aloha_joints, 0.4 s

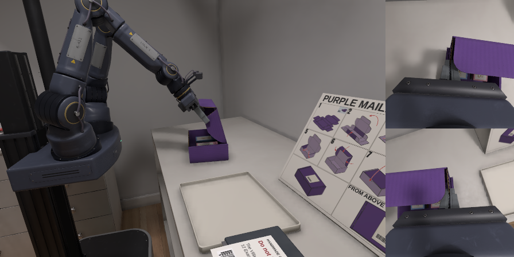R joints -54 41 -48 112 -19 11 42, 535 -133 172, 57 -9 -82, -16 -99 0, 2. L joints -54 46 -47 105 30 12 -15, 563 72 171, 57 -7 -82, -11 -99 1, 2. Torso joints 509. Base. Camera 355 -976 387, 14 95 -28, 98 -17 -8
[-0.936, 0.808, -0.826, 1.831, 0.527, 0.207, -0.269, 0.02, -0.944, 0.720, -0.845, 1.952, -0.338, 0.184, 0.737, 0.02, 0.509, 0.000, 0.000, 0.000]

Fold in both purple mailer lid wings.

[-0.773, 0.757, -0.528, 2.082, 0.483, -0.384, -0.233, 0.00, -1.201, 1.061, -1.096, 2.178, -0.151, -0.285, 0.916, 0.01, 0.510, 0.000, 0.000, 0.000]
